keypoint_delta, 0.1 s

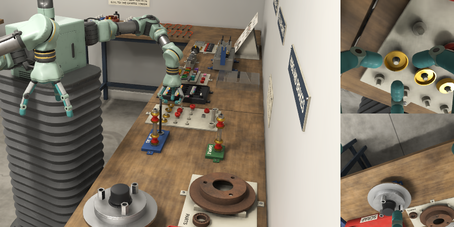R -356 492 1138, 0 100 0, 88 0 47, 142, tips 0 -82 147, 71 41 147, -71 41 147. L 29 747 1822, 0 100 -1, 79 -1 -61, 42, tips 0 29 133, 25 -14 133, -25 -14 133. Base. Camera 776, 1 40 91, 100 -3 0

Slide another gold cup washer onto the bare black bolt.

R500500500500500500500500500 L499503500505500497497500503t500500499i500500500m499501500 B500500500
